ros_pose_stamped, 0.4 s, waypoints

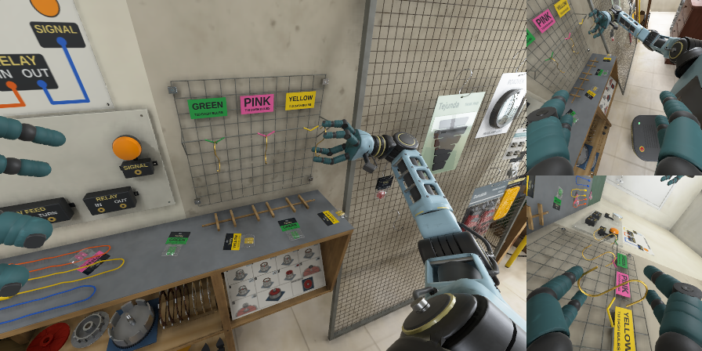R 475 -473 296, 53 84 7, -36 15 92, 77, tips 19 -47 131, 19 46 132, -19 51 131, -19 -46 131. L 333 32 429, 8 -77 -63, -100 -2 -9, 112, tips 19 66 131, 19 -66 131, -19 -66 131, -19 66 131. Base. Head -33 32. Camera 128 -51 523, 71 -46 -54, -55 -84 0
right_pose: {position: {x: 0.4755, y: -0.4729, z: 0.2964}, orientation: {x: 0.057, y: 0.678, z: 0.650, w: 0.338}}
right_gripper: {position: 0.0768}
right_thumb: {thumb_x: 0.0189, thumb_y: -0.0473, thumb_z: 0.1311}
right_index: {index_x: 0.0186, index_y: 0.0457, index_z: 0.1316}
right_middle: {middle_x: -0.0186, middle_y: 0.0511, middle_z: 0.1311}
right_ring: {ring_x: -0.0186, ring_y: -0.0463, ring_z: 0.1310}
left_pose: {position: {x: 0.3334, y: 0.0324, z: 0.4286}, orientation: {x: 0.632, y: -0.645, z: 0.335, w: 0.270}}
left_gripper: {position: 0.1117}
left_thumb: {thumb_x: 0.0186, thumb_y: 0.0661, thumb_z: 0.1310}
left_index: {index_x: 0.0186, index_y: -0.0662, index_z: 0.1310}
left_middle: {middle_x: -0.0186, middle_y: -0.0662, middle_z: 0.1310}
left_ring: {ring_x: -0.0186, ring_y: 0.0662, ring_z: 0.1310}
base: {forward: 0.0000, left: 0.0000, turn_left: 0.000}
head: {pan: -0.580, tilt: 0.564}

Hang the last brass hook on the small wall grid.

right_pose: {position: {x: 0.4894, y: -0.4759, z: 0.2964}, orientation: {x: 0.057, y: 0.678, z: 0.650, w: 0.339}}
right_gripper: {position: 0.0718}
right_thumb: {thumb_x: 0.0180, thumb_y: -0.0443, thumb_z: 0.1311}
right_index: {index_x: 0.0186, index_y: 0.0443, index_z: 0.1315}
right_middle: {middle_x: -0.0176, middle_y: 0.0447, middle_z: 0.1313}
right_ring: {ring_x: -0.0186, ring_y: -0.0433, ring_z: 0.1310}
left_pose: {position: {x: 0.3335, y: 0.0324, z: 0.4285}, orientation: {x: 0.632, y: -0.645, z: 0.336, w: 0.270}}
base: {forward: 0.0001, left: 0.0001, turn_left: 0.000}
